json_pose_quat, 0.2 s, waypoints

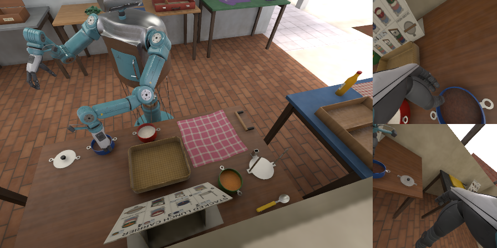R 501 -249 1078, 0 0 -100, 98 17 0, 96, tips 15 -12 123, 21 106 124, 4 106 125. L 596 198 887, -12 -39 -91, -26 -88 40, 22, tips 15 -28 124, 21 -66 125, 4 -66 126. Base. Camera 790 801 1664, -54 -29 -79, -49 87 1
{"right": {"position": [0.501, -0.249, 1.078], "rotation": [0.000, -0.643, -0.766, 0.002], "gripper": 0.096, "thumb": [0.015, -0.012, 0.123], "index": [0.021, 0.106, 0.124], "middle": [0.004, 0.106, 0.125]}, "left": {"position": [0.596, 0.198, 0.887], "rotation": [0.204, 0.968, -0.143, -0.030], "gripper": 0.022, "thumb": [0.015, -0.028, 0.124], "index": [0.021, -0.066, 0.125], "middle": [0.004, -0.066, 0.126]}, "base": [0.000, 0.000, 0.000]}

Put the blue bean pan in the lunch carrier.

{"left": {"position": [0.594, 0.199, 0.847], "rotation": [0.204, 0.968, -0.143, -0.031], "gripper": 0.023, "index": [0.021, -0.066, 0.126]}, "base": [0.001, 0.000, 0.000]}
